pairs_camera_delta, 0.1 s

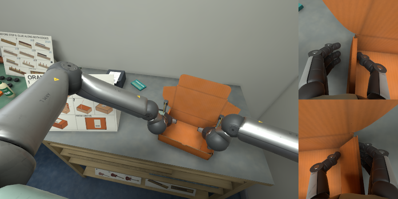R 306 168 731, 29 12 95, 90 31 -31, 40, tips 0 -29 145, 23 29 147, 0 28 147, -23 28 146. L 92 94 795, 26 -2 96, 93 29 -25, 40, tips 0 30 145, 23 -28 147, 0 -28 146, -23 -28 147. Base. Camera 685, 0 -68 -73

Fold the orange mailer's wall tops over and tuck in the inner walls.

R: position x=+0 y=+1 z=+0 rotation rx=+0.0 ry=+0.0 rz=-0.1 grip=-1 thumb thumb_x=+0 thumb_y=-1 thumb_z=+0 index index_x=+0 index_y=-4 index_z=+0 middle middle_x=+0 middle_y=-3 middle_z=+0 ring ring_x=+0 ring_y=-3 ring_z=+0 | L: position x=+0 y=+0 z=-1 grip=+1 thumb thumb_x=+0 thumb_y=+0 thumb_z=-1 index index_x=+0 index_y=+0 index_z=+0 middle middle_x=+0 middle_y=+0 middle_z=+0 ring ring_x=+0 ring_y=-1 ring_z=+0 | base forward=+0 left=+0 turn_left=+0.0
